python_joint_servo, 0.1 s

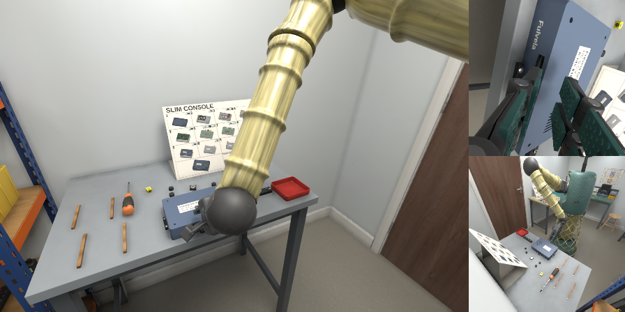R joints 116 24 32 129 40 75 55, 671 -189 69, 67 -32 -67, 61 -28 74, 23. Torso joints 665. Base. Camera 329 110 472, 57 -70 -44, -77 -63 1
arm.servo_j([2.030, 0.425, 0.558, 2.256, 0.696, 1.305, 0.966])
arm.gripper.move(0.023)
torso.move(0.665)
base.move(0.000, 0.000, 0.000)

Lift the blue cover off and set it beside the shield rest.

arm.servo_j([2.012, 0.432, 0.542, 2.231, 0.666, 1.284, 0.960])
